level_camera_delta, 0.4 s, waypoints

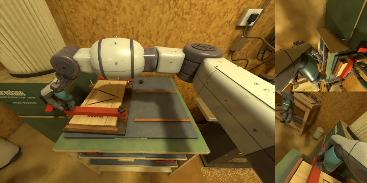R -351 346 299, 0 100 0, -100 0 5, 27, tips 22 33 153, 30 79 155, 6 81 154. L -474 343 38, 86 0 51, 0 -100 0, 45, tips 21 -25 153, 30 -90 154, 6 -90 155. Base. Head 0 40. Camera 1255, 0 64 77, 100 0 0

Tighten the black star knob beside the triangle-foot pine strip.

R498499501500536500485t502525492i499482494m500492497 L500500500500500500501t500500500i500500500m500500500 B500500500 E500500
